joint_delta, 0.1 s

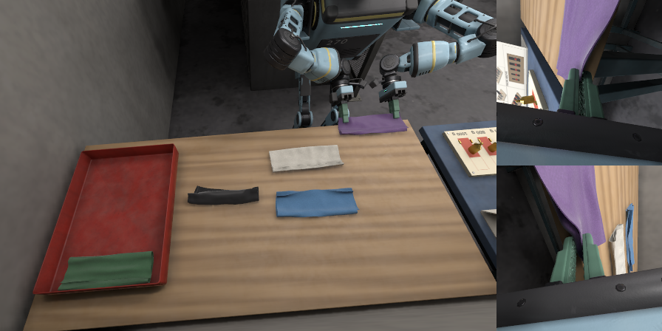R joints 136 24 -126 136 -159 93 37, 501 -112 860, 88 -1 -47, 47 -2 88, 11. L joints 129 25 -119 134 -162 94 29, 504 94 858, 88 -2 -47, -46 1 -89, 4. Torso joints 328. Base. Camera 1096 -532 1597, -51 2 -86, 10 99 -4

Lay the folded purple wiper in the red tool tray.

R526514523500539479475489 L523514526502540482479501 B500500500
